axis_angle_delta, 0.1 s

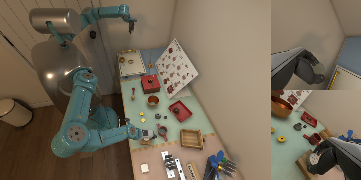R 221 -567 831, 0 0 -100, 86 -50 0, 44, tips 15 17 124, 21 76 125, 4 76 125. L 643 169 1068, 0 0 -100, -77 -64 0, 42, tips 15 -18 125, 21 -74 126, 4 -75 125. Base. Camera 50 -730 1666, 32 49 -81, 80 -59 -4

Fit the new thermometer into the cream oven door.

right gripper: 3.6; thumb: 0.0 0.3 0.0; index: 0.0 -0.3 0.0; middle: 0.0 -0.5 0.0
left position: 0.0 0.0 0.0; gripper: 2.8; thumb: 0.0 -1.1 -0.2; index: 0.0 0.7 -0.1; middle: 0.0 0.4 -0.1
base: 0.0 0.0 0.0
